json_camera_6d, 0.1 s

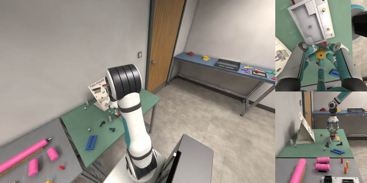R -190 180 832, 0 78 62, -44 56 -70, 33, tips 0 -24 146, 23 -7 146, 14 19 146, -15 20 146, -23 -8 146. Base. Camera 771, 0 -78 -63
{"arm": {"position": [-0.190, 0.180, 0.832], "rotation": [0.899, 0.270, -0.345, -0.438, 0.563, -0.701], "gripper": 0.033, "thumb": [0.000, -0.024, 0.146], "index": [0.023, -0.007, 0.146], "middle": [0.014, 0.019, 0.146], "ring": [-0.015, 0.020, 0.146], "little": [-0.023, -0.008, 0.146]}, "base": [0.000, 0.000, 0.000]}

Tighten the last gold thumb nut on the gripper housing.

{"arm": {"position": [-0.190, 0.179, 0.832], "rotation": [0.915, 0.248, -0.319, -0.404, 0.573, -0.713], "gripper": 0.033, "thumb": [0.000, -0.024, 0.146], "index": [0.023, -0.007, 0.146], "middle": [0.014, 0.020, 0.146], "ring": [-0.015, 0.020, 0.146], "little": [-0.024, -0.008, 0.147]}, "base": [0.000, 0.000, 0.000]}
